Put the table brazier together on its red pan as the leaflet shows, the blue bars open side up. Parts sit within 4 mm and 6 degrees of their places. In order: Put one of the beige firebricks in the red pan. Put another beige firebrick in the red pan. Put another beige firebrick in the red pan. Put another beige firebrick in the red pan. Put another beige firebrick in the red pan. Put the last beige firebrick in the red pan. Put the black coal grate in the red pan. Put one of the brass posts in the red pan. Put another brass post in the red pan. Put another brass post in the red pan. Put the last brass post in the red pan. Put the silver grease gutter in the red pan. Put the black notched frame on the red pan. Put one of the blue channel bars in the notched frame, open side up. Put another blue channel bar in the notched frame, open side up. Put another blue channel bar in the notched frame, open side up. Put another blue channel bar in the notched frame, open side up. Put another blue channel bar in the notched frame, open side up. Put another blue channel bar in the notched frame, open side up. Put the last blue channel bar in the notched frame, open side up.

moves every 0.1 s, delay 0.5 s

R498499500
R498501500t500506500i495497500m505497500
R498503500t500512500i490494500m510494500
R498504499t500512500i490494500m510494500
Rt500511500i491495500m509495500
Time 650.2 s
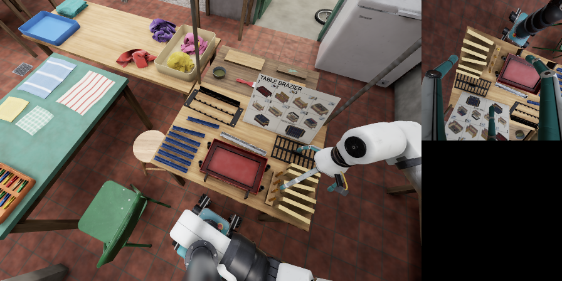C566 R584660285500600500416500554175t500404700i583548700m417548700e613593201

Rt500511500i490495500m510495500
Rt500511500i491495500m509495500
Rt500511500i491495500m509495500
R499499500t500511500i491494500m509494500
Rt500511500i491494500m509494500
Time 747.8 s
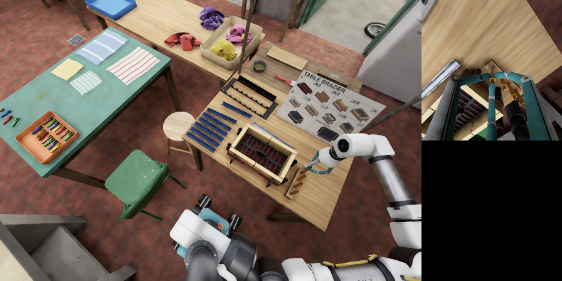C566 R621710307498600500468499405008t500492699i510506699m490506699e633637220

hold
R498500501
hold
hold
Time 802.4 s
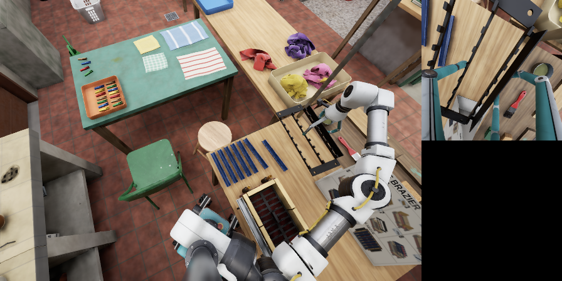C566 R636701354501600501594499535089t500429699i528531698m473530699e612637266

Ri487462493m514463492
R497496498
R496496498498500501500i488462493m513463492
R496496497
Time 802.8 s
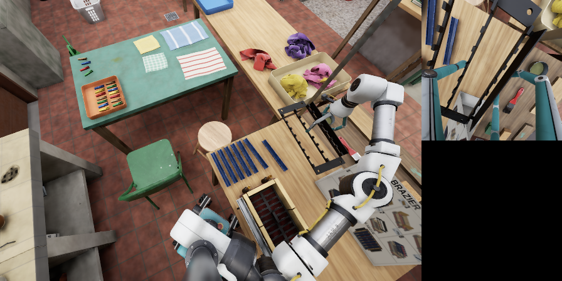C566 R636696354501600501594499535089t500428699i528529698m473529699e611636267

Ri489461493m513462492
R497496497
Ri491460493m511462492
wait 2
Ri491461494m511461492 B497502498
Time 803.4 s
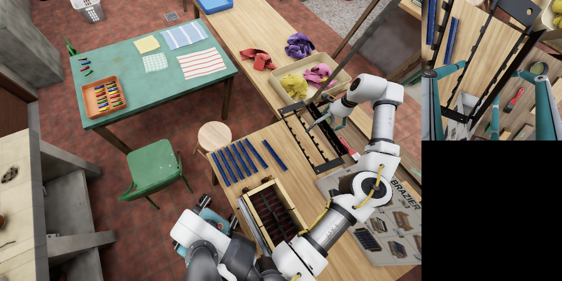C566 R636696353501600500594499535089t500427699i528529698m473529699e611636267

B487507492
B474514484
B463520476
B455525470
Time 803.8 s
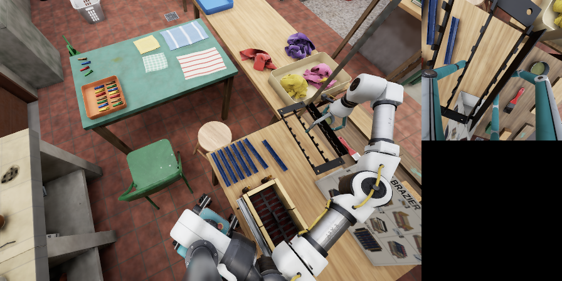C566 R636696353501600500594499535089t500428699i528529698m473529699e611636267

R495495499499500501500 B450528467
B449528467
R497496498 B453526470
B460522474
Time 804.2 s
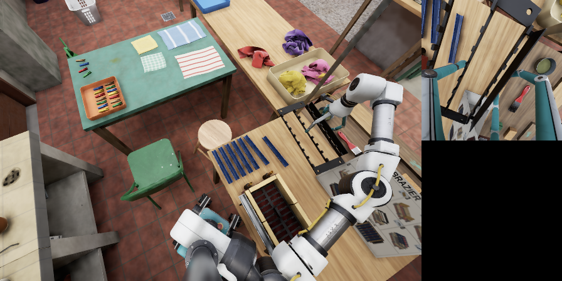C566 R634696354501600500594499535089t500428699i529529698m473529699e609635267

B471516480
B484508489
hold
hold
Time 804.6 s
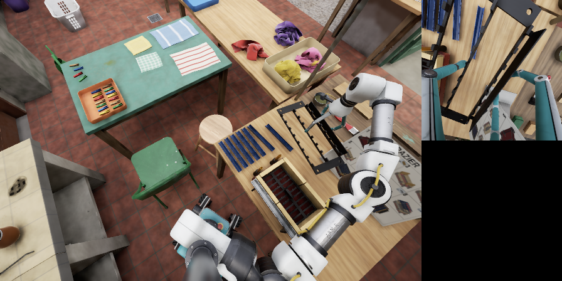C566 R635696354501600500594499535089t500427699i529529698m473529699e611636268

hold
hold
hold
hold
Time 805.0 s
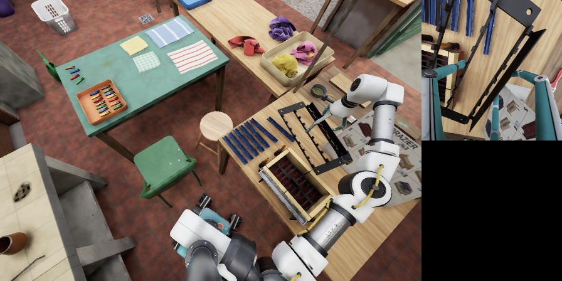C566 R637696353501600500594499535089t500427699i529529698m473529699e613636267

hold
hold
hold
hold
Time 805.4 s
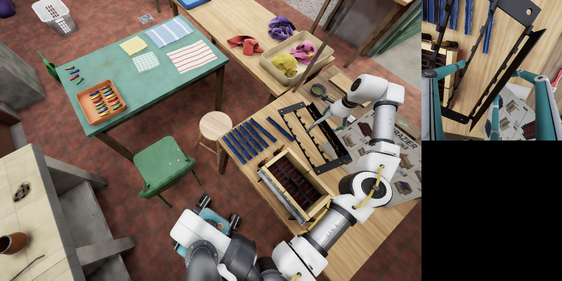C566 R636696353500600500594500535089t500428699i529529698m473529699e611636267

R496488495
R494481490499499501500
R489479474499496501500
R483483458498494500500
R479489444498492500500
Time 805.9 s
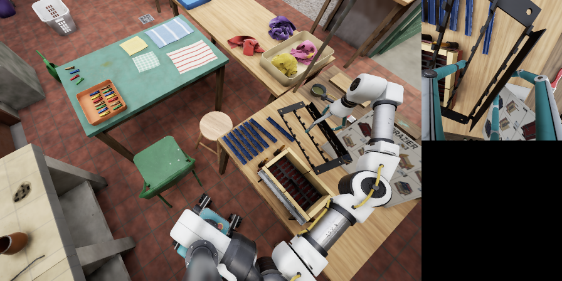C566 R636696353500600500594500535089t500428699i529529698m473529699e611636267

R476493438498491501500
R474498436498491501500
R474501436497491501500
R474505437497491501500
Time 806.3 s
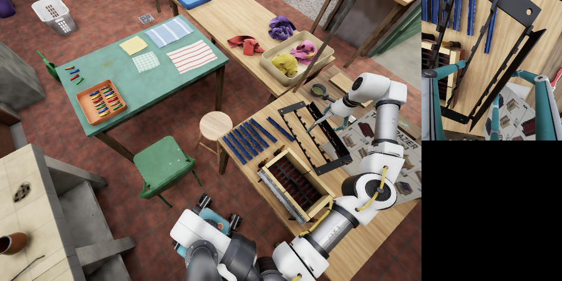C567 R634693349500600500593500537089t500428699i529529698m473529699e616633259

R475508440497491501500e519509448
R477513446497492501500e515509453
R480516453497493501500e512509460
R485519465497495501500
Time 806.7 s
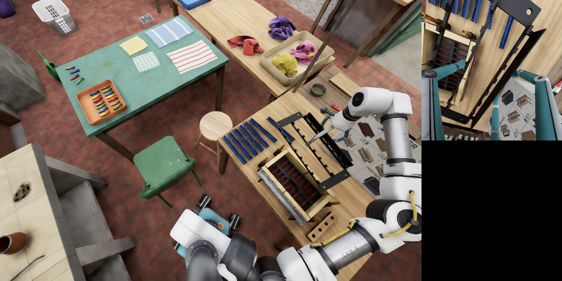C566 R627692330502600500589499546089t500428699i529529698m473529699e627633240

R489518477
R493513487498498501500
hold
hold
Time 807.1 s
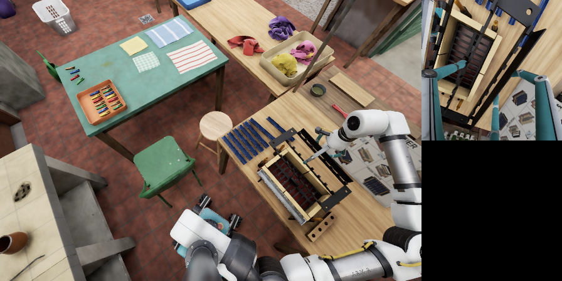C566 R620696312503600499584498555089t500427699i529529698m473529699e632636224

hold
hold
hold
hold
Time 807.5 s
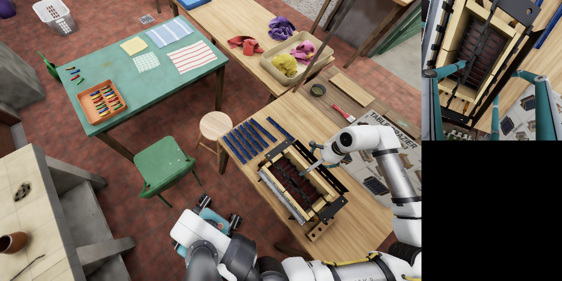C566 R617703305502600498582499558089t500428699i529529698m473529699e633638219

R499495501
hold
hold
R499495500
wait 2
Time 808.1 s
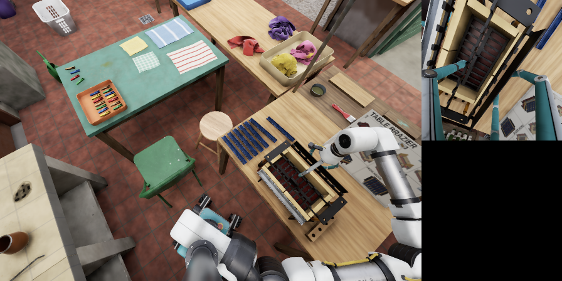C566 R617703304502600498581499558089t500428699i529529698m473529699e633638219

R497500499
R496504498498500500500
R496509498
R497510498
R497510499
R498509499
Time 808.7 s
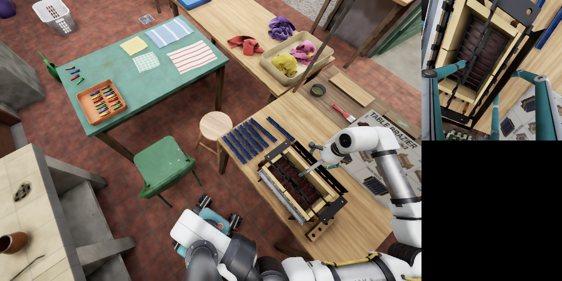C566 R618703305502600498581499558089t500428699i529529698m473529699e633638219

hold
R498500499
hold
hold
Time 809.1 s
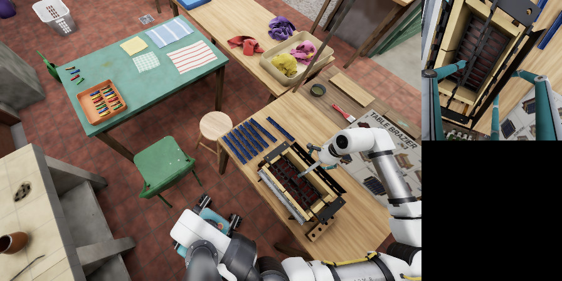C566 R617707304503600497581499558089t500428699i529529698m473529699e634640220

hold
R498499499500500500500t500542497i489474496m513473495
Rt500514501i497492500m504492499
Rt500500501i500501500m499501500
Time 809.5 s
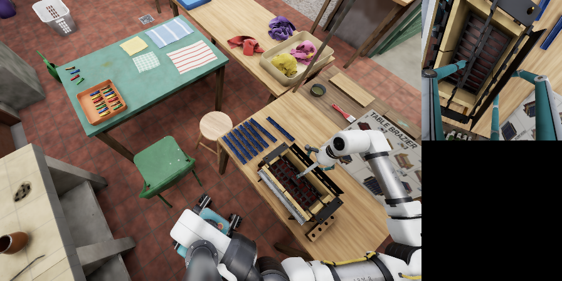C566 R617710304502600497581500558089t500427699i529529698m473529699e634641220

Rt500499501i501500500
Rt500499500i502500500m498500500
Rt500499500i503500500m497500500
Rt500496500i508501500m491501500
Rt500491500i522505500m479505500
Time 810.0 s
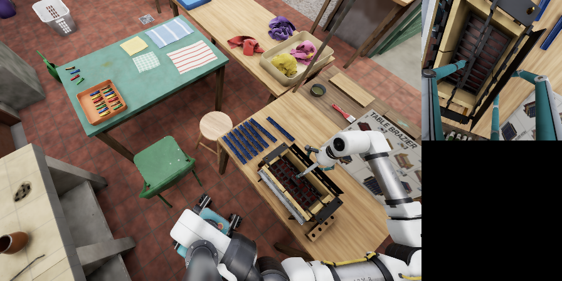C566 R617710304502600498581499558092t500426698i529530699m473530699e634641219

Rt500488500i534511499m466511499
Rt500489501i529507500m470507500
Rt500495501i514502500m484502500
Rt500501501
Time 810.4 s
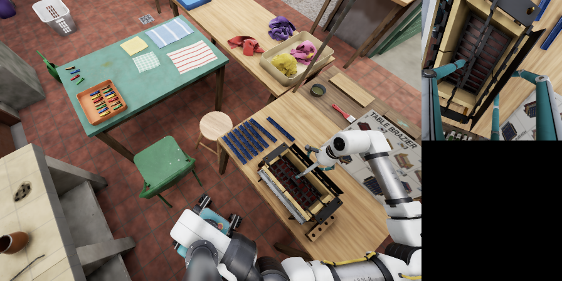C566 R617710304502600497581500558098t500423699i533532699m469532699e634641220

Rt500504500i499499501
Rt500505500
Rt500504500
Rt500504500
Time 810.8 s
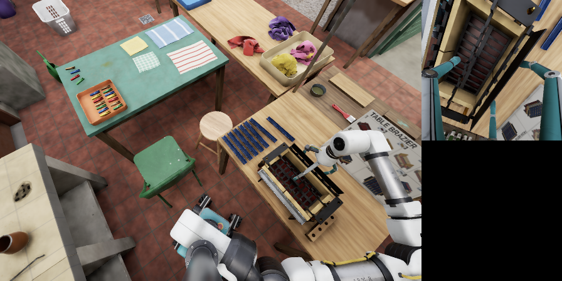C566 R617710304502600497581500558151t500409699i567540699m433540699e634641220

Rt500504500
Rt500504500
Rt500504500
Rt500504500
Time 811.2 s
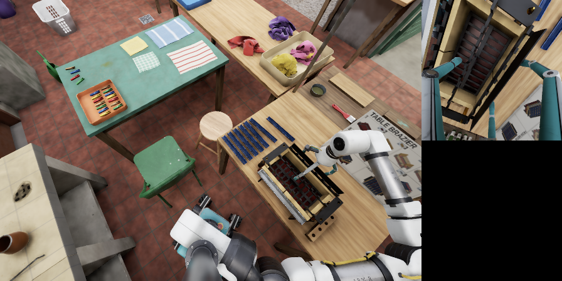C566 R617710304502600497581500558146t500415700i566539700m433539699e634641220

Rt500503500
hold
hold
hold
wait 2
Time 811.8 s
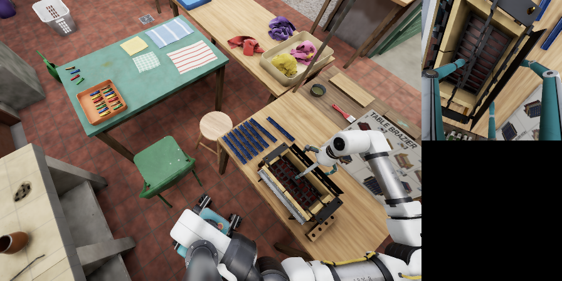C566 R617710304502600497581500558141t500423700i566539700m433539699e634641220

R498497500
R498488500
R498476500
R498465500
R498460500
R499468500
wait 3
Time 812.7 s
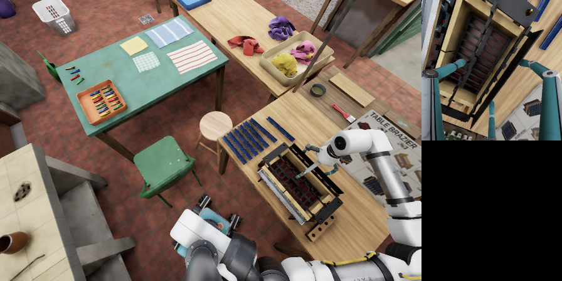C566 R617706304502600497581500558141t500423700i566539700m433539699e634639220

hold
hold
R494490507t500505500i496497500m506496501e497493507
R489483517500499500500t500511500i491494500m510494501
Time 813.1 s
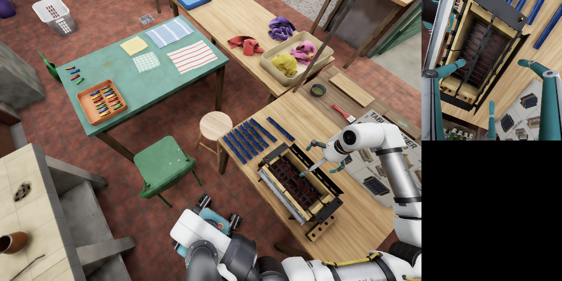C566 R618697304502600497581500558141t500423700i566539700m433539699e633637221

R481481534500499501500t500511500i490494500m511494500
R474484548499498502500t500511500i490494500m509494500
R470492558499497503500t500511500i490494500m509494500
R467499562499497503500t500511500i490494500m510494500
R466506562499497503500t500512500i490494500m510495500
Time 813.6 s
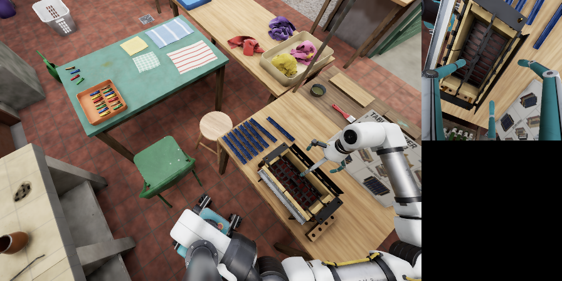C566 R617695305502600497581500558134t500426700i564537700m437537700e632635223

R467511562499497503500t500512500i490494500m510494500
R467516561500497503500t500512500i490494500m510494500e468506559
R468520560500497503500t500512500i490494500m510494500e465509557
R469524558500498503500t500512500i490494500m511494500
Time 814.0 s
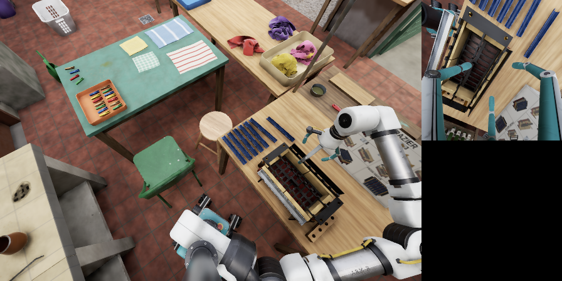C566 R609690320500600496580503560103t500442700i550529700m450529700e626632240

R470530556500498502500t500511500i489494500m511494500
R472536554500498502500t500505499i493496499m507496499
R473542550500498502500t500518495i478487493m522487493
R476548542500498502500t500501500i498499500m502499500
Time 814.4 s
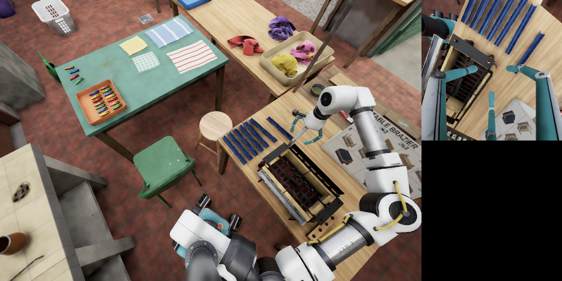C566 R599695340496600494578507563072t500458700i537521700m463521700e617634260

R481554535t500511498i487493497m513493497
R486555524t500492502i509506503m490506503
R491552515501499500500i507504502
R495545507t500492502
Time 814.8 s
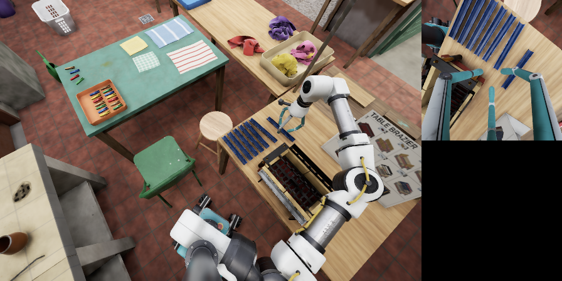C566 R590705358493599492576510564045t500471699i525514699m475514699e603640277

R497537503
R498524500
R498512500500500500500
hold
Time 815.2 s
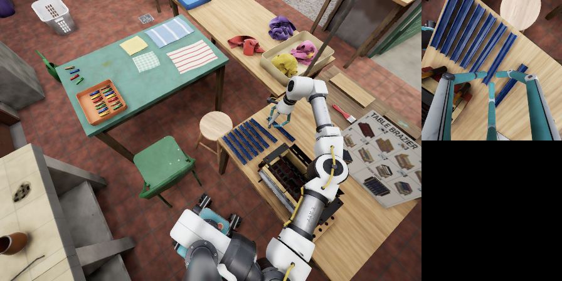C566 R585722369491599492575512565032t500476698i518511698m481511698e594651285

hold
hold
hold
hold
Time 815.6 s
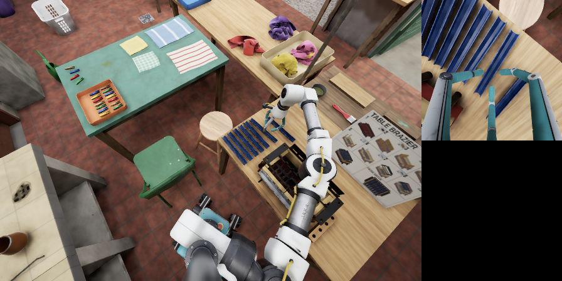C566 R584734370491599492574512566044t500471699i524514699m475514699e592656286

R499503498
R499508498
R499514498
R498517499
R498513499
hold
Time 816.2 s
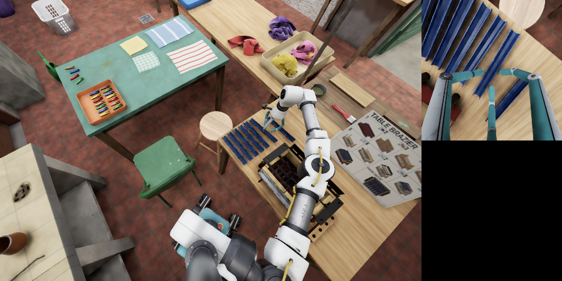C566 R584735371491599492574512566044t500471699i524514699m475514699e592657287

hold
hold
hold
hold
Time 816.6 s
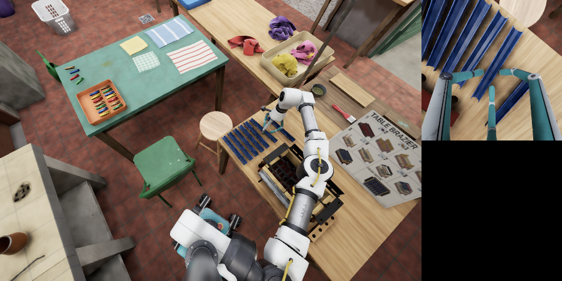C566 R584740370491599492574512566044t500471699i524514699m475514699e592659287

Rt500503500i498499500m502499500
Rt500508500i493496500m506496500
Rt500512500i490494500m510494500
Rt500502500i490494500m510494500
Rt500503499i497497499m502498499
Rt500508497i493494496m506495497
Rt500514495i489492494m510493495
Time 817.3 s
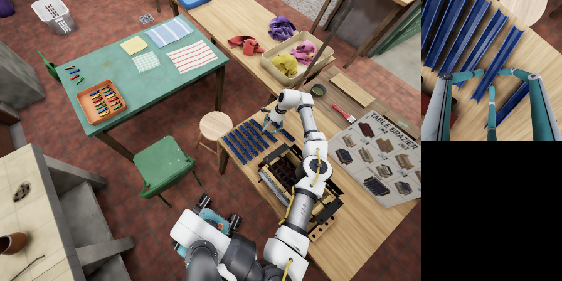C566 R584741370491599492574512566041t500473699i523513699m476514699e592659287

Rt500514496m511492496
R498497499t500515496i490490496m510490496
R499488499i491490496m509491496
R499476499
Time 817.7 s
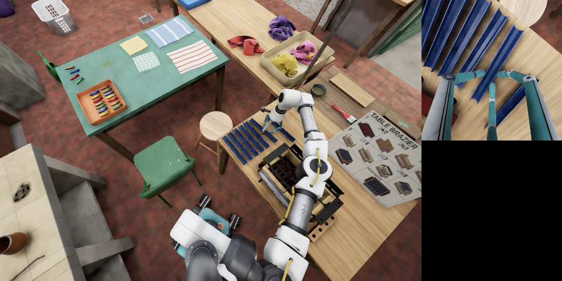C566 R584741370491599492574512566030t500475700i516511700m483511699e592660287

R499459499
R498445499500501500500
R497435496500503500500m506491498
R497431491501506500500
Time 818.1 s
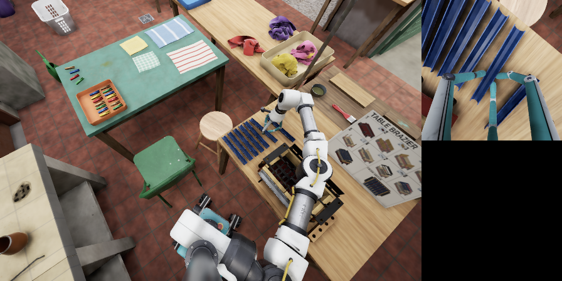C566 R584741370491599492574512566023t500477699i511511697m488511697e592659286

R498433479501514500500
R499438467502523501500
R499447455502532501500
R498456446503538501500e552475444
